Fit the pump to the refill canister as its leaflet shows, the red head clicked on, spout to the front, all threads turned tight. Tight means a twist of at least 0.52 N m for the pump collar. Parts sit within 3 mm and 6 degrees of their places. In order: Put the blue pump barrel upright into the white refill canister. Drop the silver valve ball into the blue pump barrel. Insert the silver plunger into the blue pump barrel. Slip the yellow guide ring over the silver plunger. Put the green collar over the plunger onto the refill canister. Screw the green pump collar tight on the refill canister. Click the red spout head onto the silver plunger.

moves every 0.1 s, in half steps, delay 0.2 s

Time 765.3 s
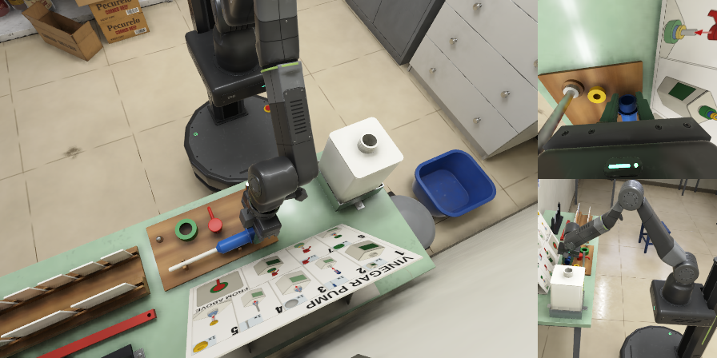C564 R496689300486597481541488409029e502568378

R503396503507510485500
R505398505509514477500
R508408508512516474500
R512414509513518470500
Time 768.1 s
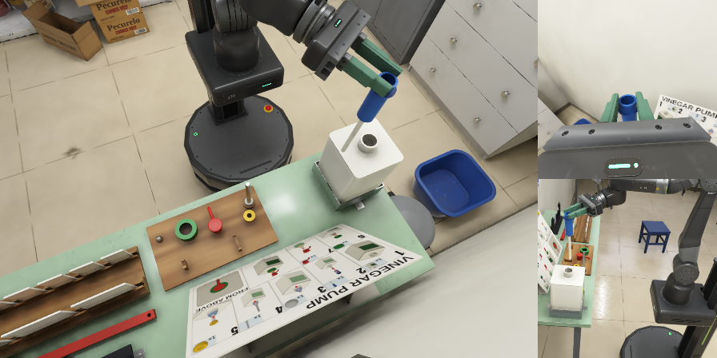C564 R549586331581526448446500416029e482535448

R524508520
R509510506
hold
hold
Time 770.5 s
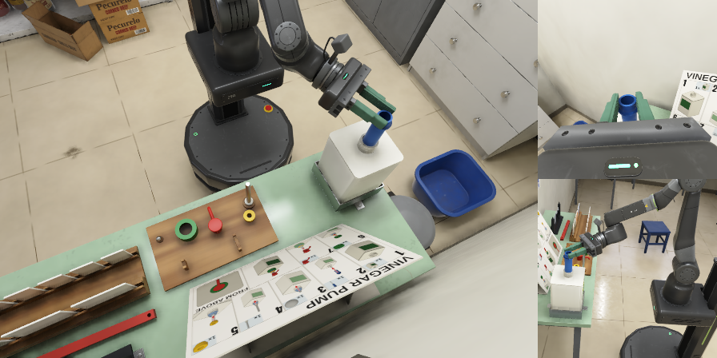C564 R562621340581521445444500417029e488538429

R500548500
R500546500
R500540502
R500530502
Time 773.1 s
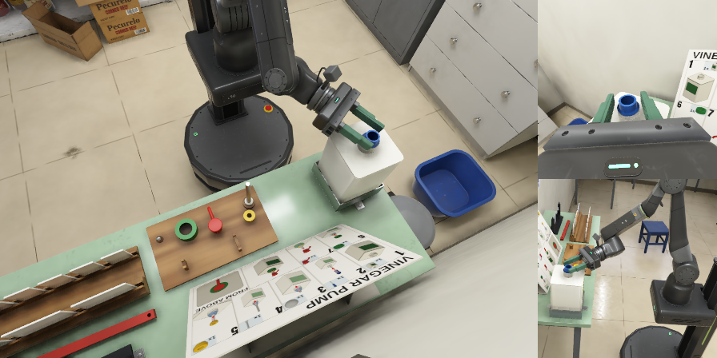C564 R562638340581520445443500418046e493543413

R408496534515510505497
R404506515523514507500
R407516495527518508500
R413524478528522511500
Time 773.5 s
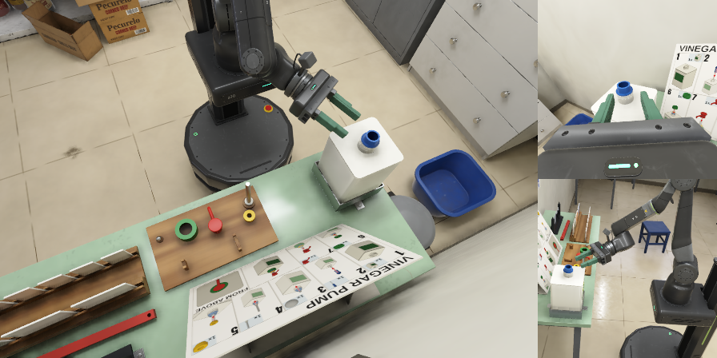C564 R547636347578526443441504420046e486539424

R417528469528524511500
R418530465528524511497
R418530463526524510495
R418532463527526508500
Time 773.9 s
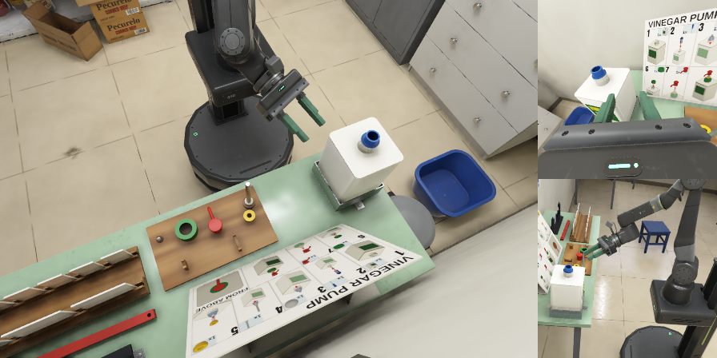C564 R527641344567543440429515431043e482537431

R420532463525528508500
R418530463524528510500
R418530465524528512497
R418530465522530511500
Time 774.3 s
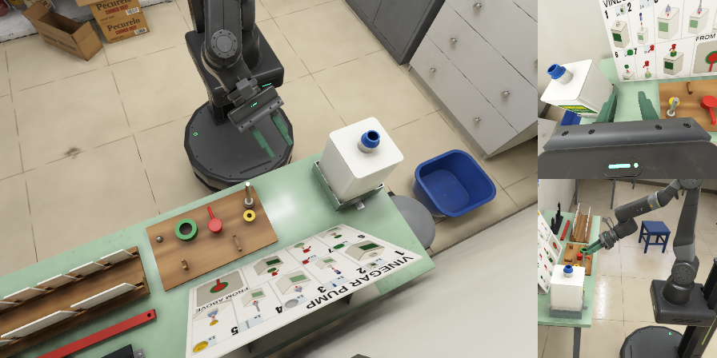C564 R509648336553559439417523450038e481538428

R418530465521530509500
R418528463519530508500
R418530465518532510497
R418528465518532512500
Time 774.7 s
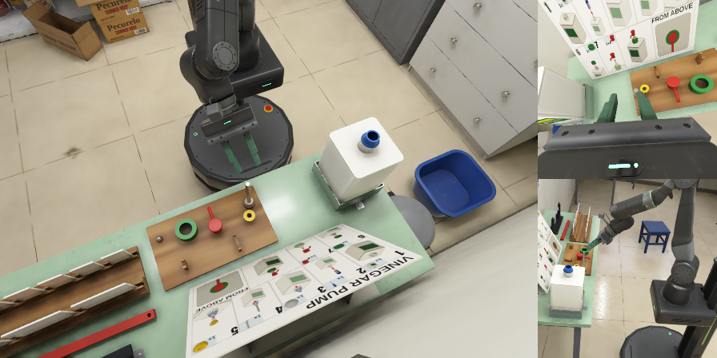C564 R491655329536572441407524472035e480539422

R420528465516532512500
R419528467516532512500
R417528467514534511496
R417526467512534511500
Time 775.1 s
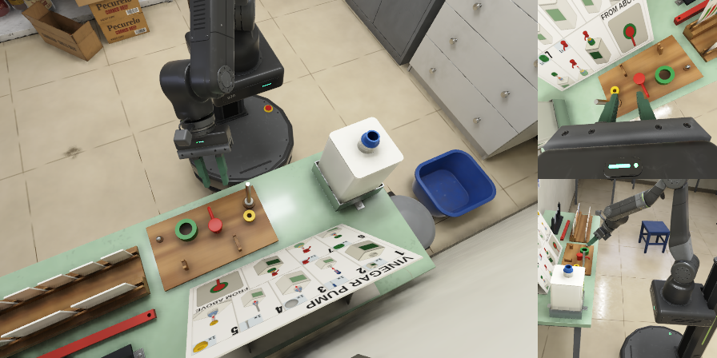C564 R473661321517582446402519498032e479543413

R417528467511534513500
R420536463509534512500
R425548460508532512500
R436562459506524512500
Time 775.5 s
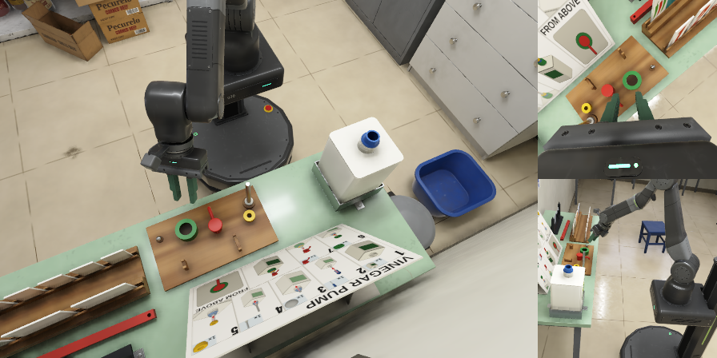C564 R454668314497588453403509524028e477548401

R448572457504518509500
R467564466
R484548478
R494522490
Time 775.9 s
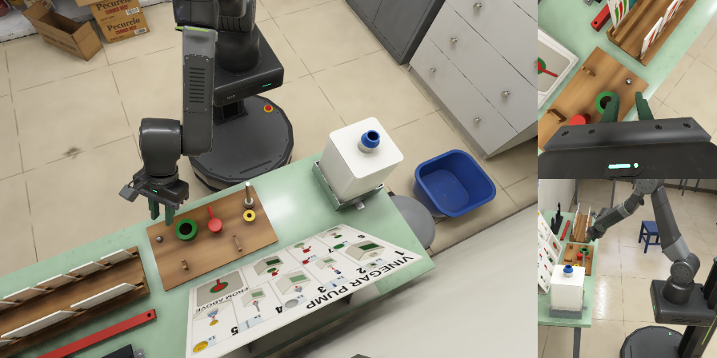C564 R440681305482590460409500542028e472559385

R500506498
hold
hold
R500498502
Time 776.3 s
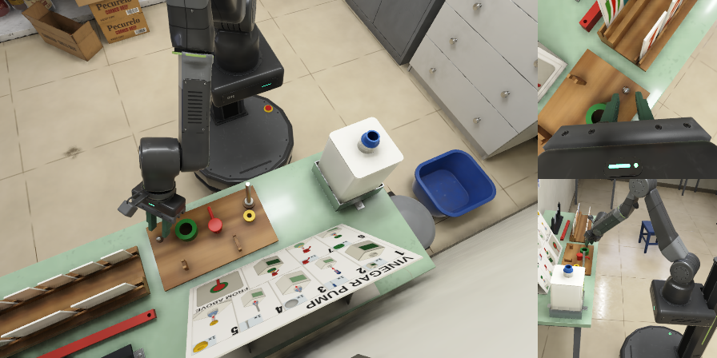C564 R438687302481590460410500543028e471564379

hold
R498498498500502500500
R496498491498502500500
R495500487
R495508487
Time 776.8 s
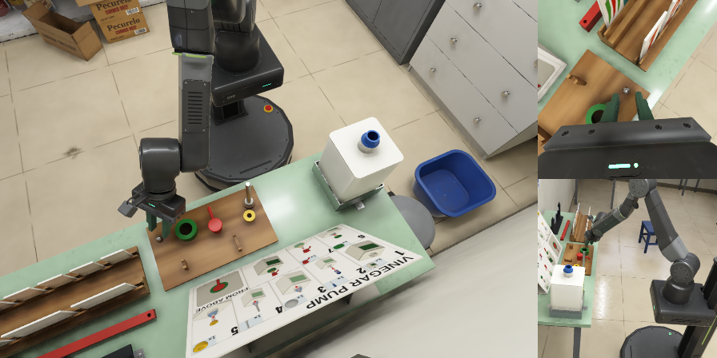C564 R437687301481590460410500543028e471564379

R496514491500500502500
R497516493
R499512496
R498504498
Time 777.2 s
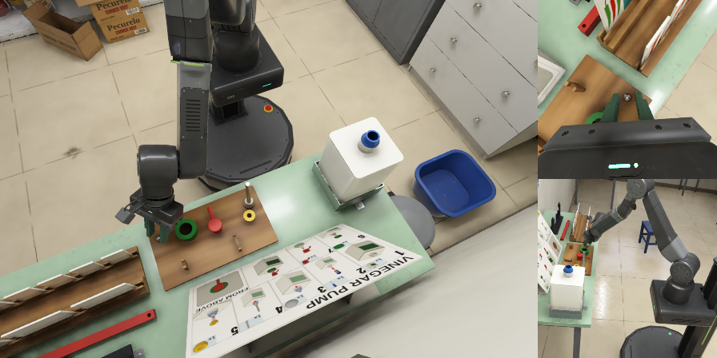C564 R436690298480590460410500544028e470567376

R500500500
hold
R502498502500500500472
hold
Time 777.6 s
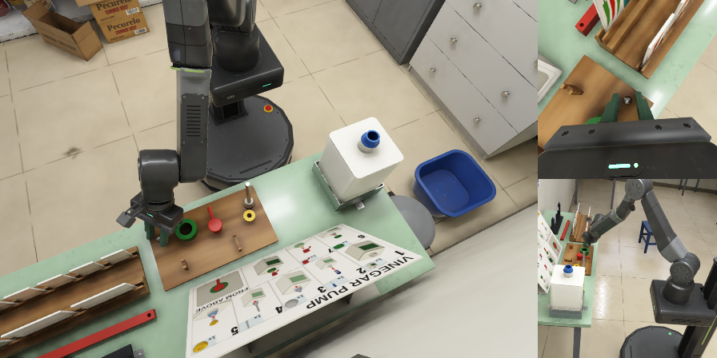C564 R436692297480589460410500544028e470568375

hold
hold
hold
hold
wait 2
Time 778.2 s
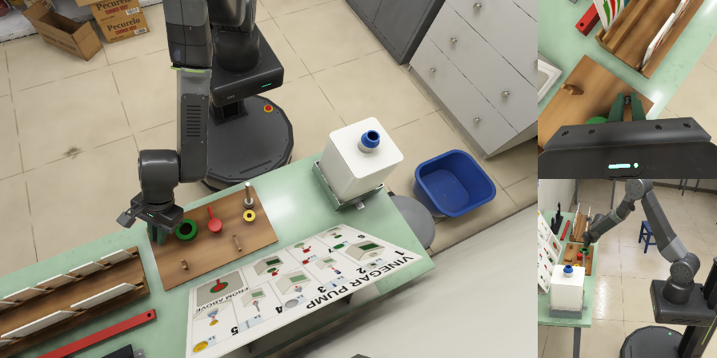C564 R436692297480589460410500544012e470568375

hold
hold
hold
R501498504
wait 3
R502472502
R503444503
R515430507500498500500
R532432513500496500500
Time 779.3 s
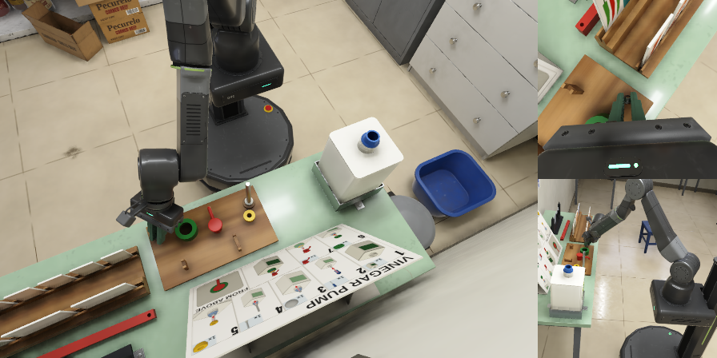C564 R436691298480589460410500544011e470567376

R557438519500490500500
R580446526500484500500
R589454533500480500500
R593460533502478498500
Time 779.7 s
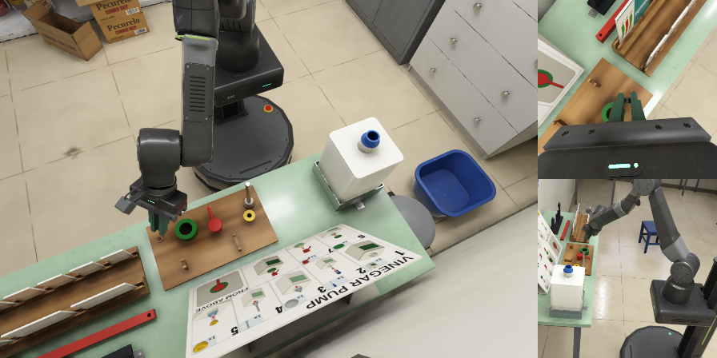C564 R443675300482589459408500540011e475558386

R595464534502478498500
R595464534500476500500
R595462534500476500500
R595462534500478498500
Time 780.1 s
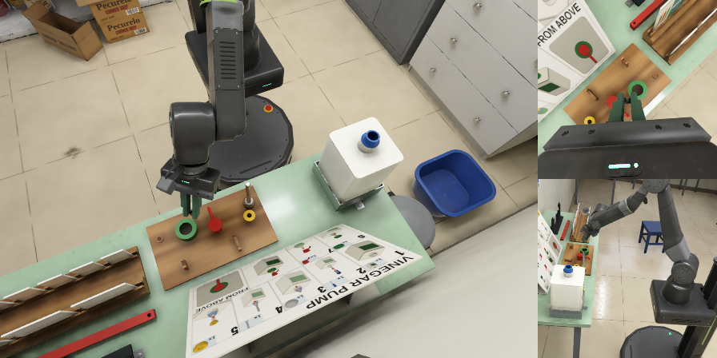C564 R463666307489590457403500525011e483550397

R595464534502478498500
R595464534502476498500
R595464534500476498500
R595462534500476500500
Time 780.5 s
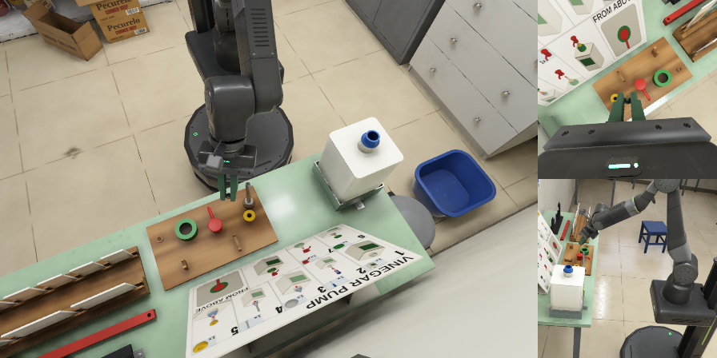C564 R485658314496590456400500507011e489545409

R595462534502478500500
R595464534502478498500
R595464534500476498500
R592462535500476500500
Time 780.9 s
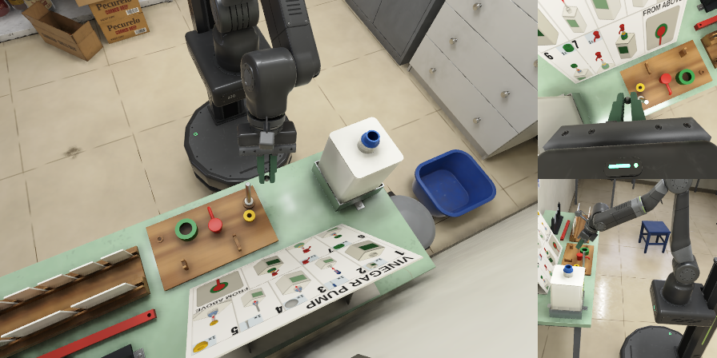C564 R506650321504590457401499490011e493541419

R592464535502478500500
R593464533502478498500
R593464533500476498500
R593464533500478500500
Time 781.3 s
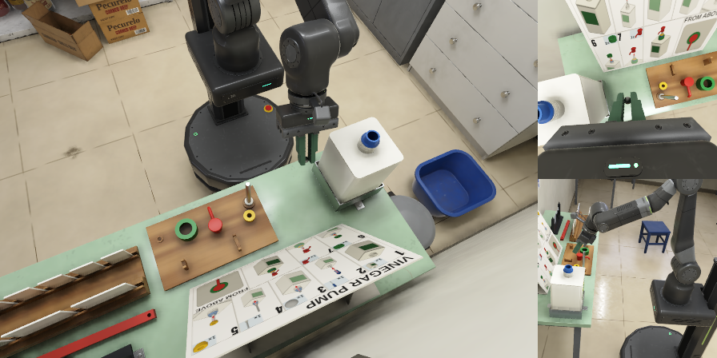C564 R527642329511591459404499472011e496539426

R593464533500482500500
R591468533500486498500
R573482529502492498500
R555498521
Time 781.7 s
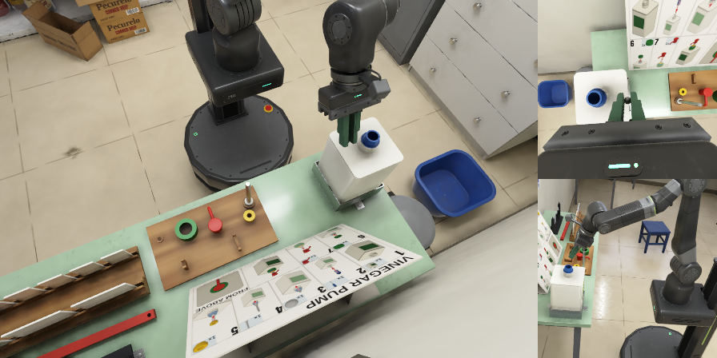C564 R548634336517591462410499457011e498539431

R530512511
R511522505
R502514502
R498504502
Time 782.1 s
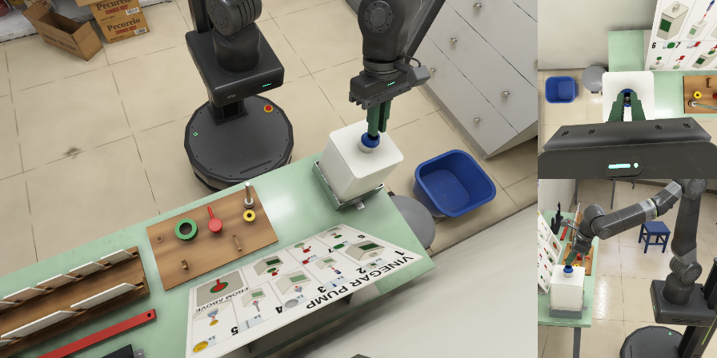C564 R561633341519591463411500454011e503540430

hold
hold
hold
hold
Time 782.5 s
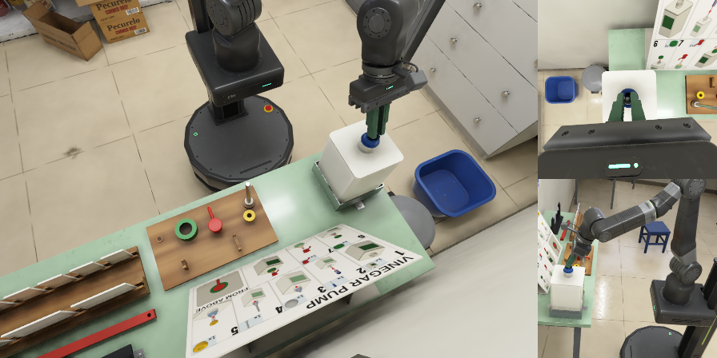C564 R561635341519591463411500454011e503540430

hold
R496498499
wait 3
R500500502498498500513
hold
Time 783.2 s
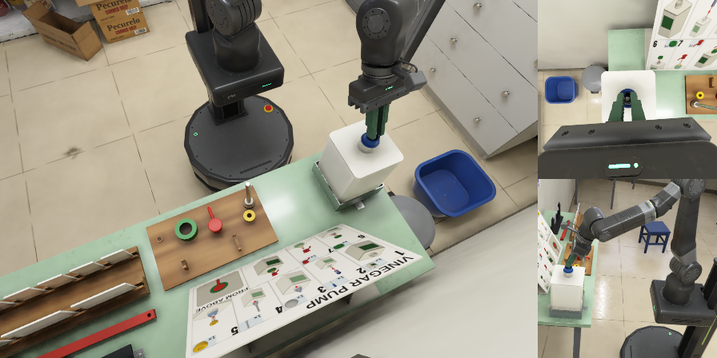C564 R561635340519591463411500454011e503540430

R498498502500500500500
R498498502
hold
hold
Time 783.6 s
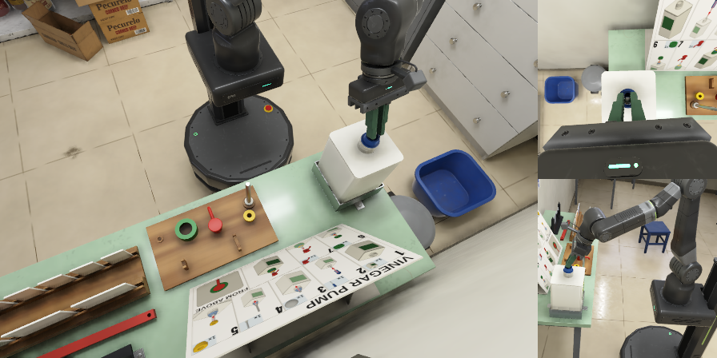C564 R561635340519591463412500453015e503540430

hold
hold
hold
R494480509
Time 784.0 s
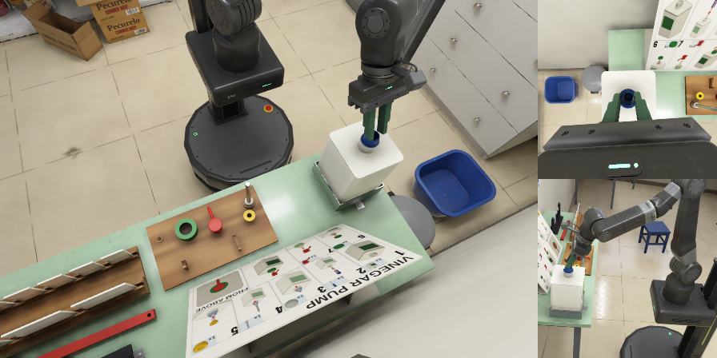C564 R561635341519591463412500453024e503540430

R489466514502502500500
R475470511
R460488503500504500500
R438506494500508500500
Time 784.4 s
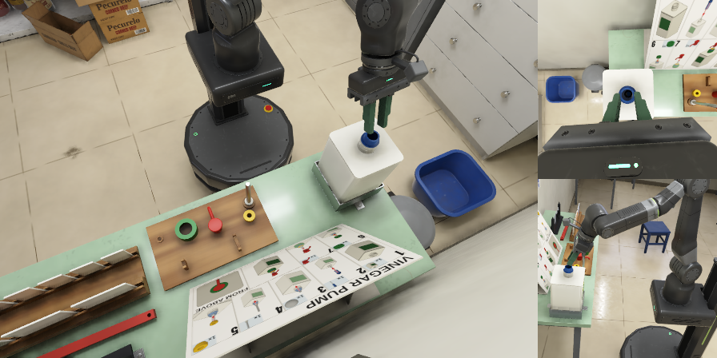C564 R560632342519591463411500454024e501539432

R417522487500512500500
R408530481500516500500
R404534480500518500500
R404538480500518500500
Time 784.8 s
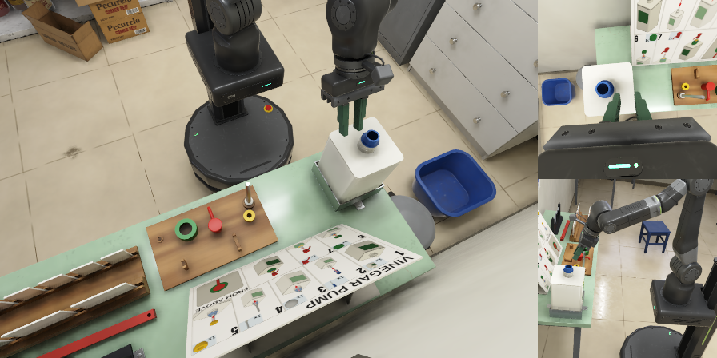C564 R544634340517591462408500460024e496538434

R406538481500518502500
R406538479500520502500
R404536478500520500500
R404536480500518500500
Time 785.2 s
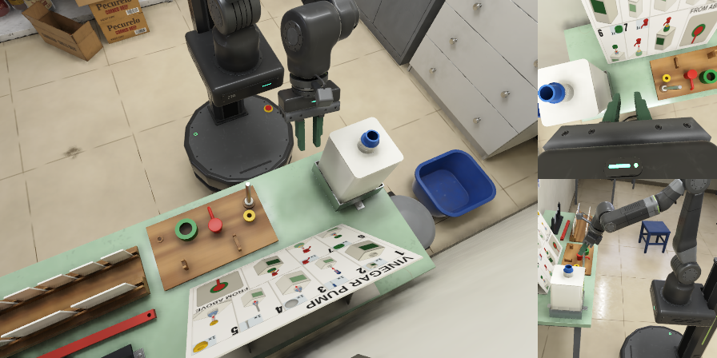C564 R526641336512591461404500472024e493538432

R406538481502518502500
R413540478502514502500
R421542478500510502500
R445540481500506502500
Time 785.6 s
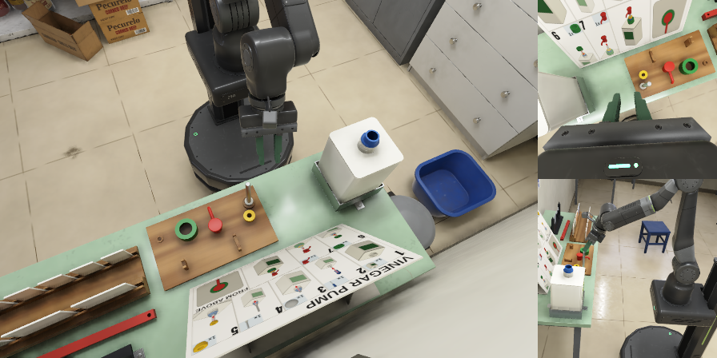C564 R502651331505592460401500487024e490539426

R473534486
R492518492
R498504500
hold
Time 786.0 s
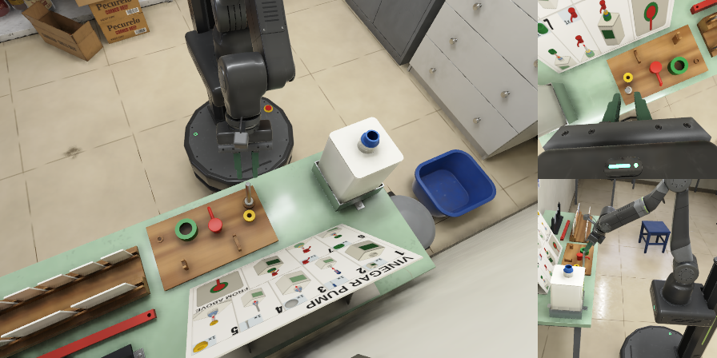C564 R492659326504592460400500491024e489541417

R500498502
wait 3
R502500502
hold
hold
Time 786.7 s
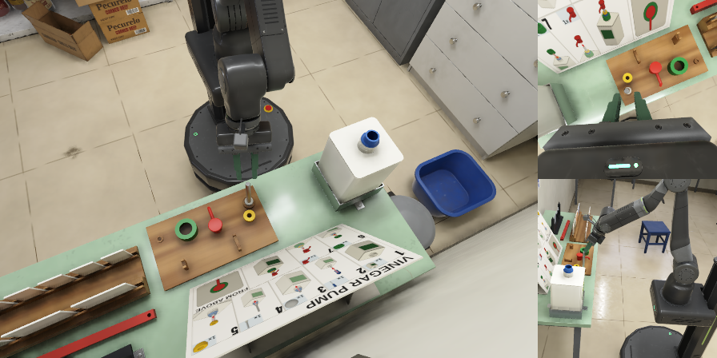C564 R492659326503592460400500491024e489542417

R500498500
hold
R500506498
R502520492498500498500
R503530488
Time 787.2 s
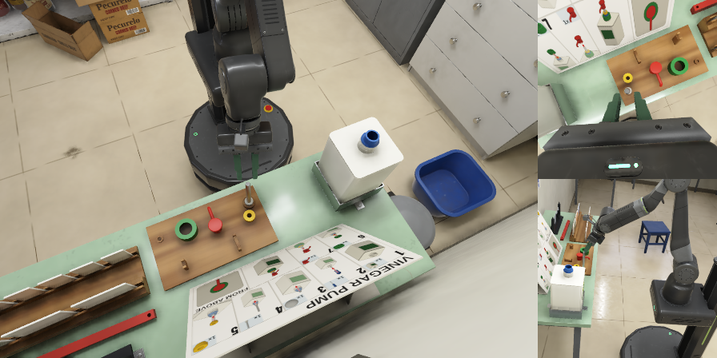C564 R492659326503592460400500491024e490542416

R501532486
R501528488
R502524492
R501514496
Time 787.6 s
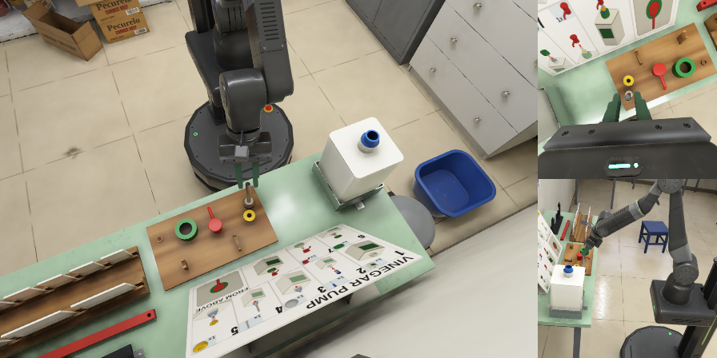C564 R493666323504591460400501491024e491544411

R500506498
R500502500
R500500502
hold
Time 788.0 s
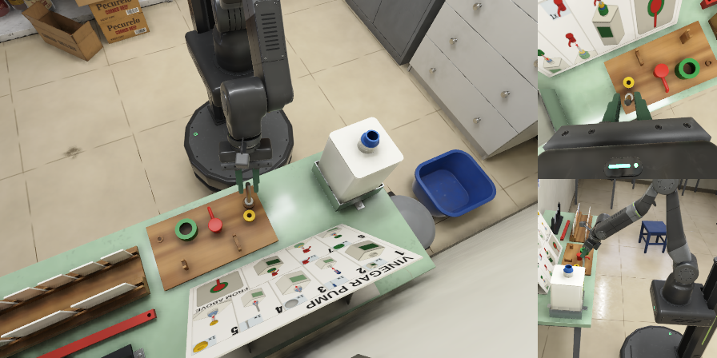C564 R493669322504591460400501491024e492546407

R500498502500500500476
hold
hold
hold
hold
